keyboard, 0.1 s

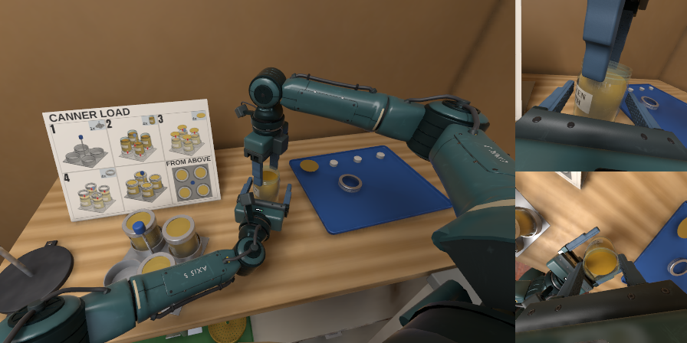R 21 377 440, 0 100 -1, 56 0 83, 61. L 30 433 451, 25 0 97, 97 0 -25, 94. Base. Head -27 40. Camera 546, 0 65 76, 100 0 0

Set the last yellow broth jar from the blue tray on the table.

R> f3 x10
